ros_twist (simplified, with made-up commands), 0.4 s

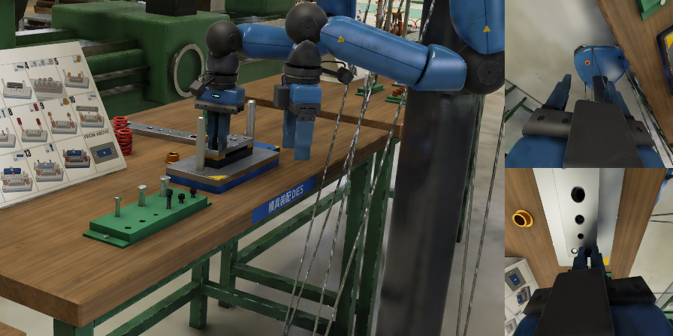R 338 -139 86, 0 -1 -100, -75 66 0, 12. L 284 135 154, 0 0 -100, -14 -99 0, 65. Base. Camera 863 1323 529, -37 -88 -30, -93 36 7

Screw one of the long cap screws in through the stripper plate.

right_twist: {linear: {x: 0.000, y: 0.000, z: 0.000}, angular: {x: 0.00, y: 0.00, z: -0.59}}
right_gripper: {position: 0.027}
left_twist: {linear: {x: 0.000, y: 0.000, z: 0.000}, angular: {x: 0.00, y: 0.00, z: 0.00}}
left_gripper: {position: 0.065}
cmd_vel: {linear: {x: 0.000, y: 0.000}, angular: {z: 0.000}}
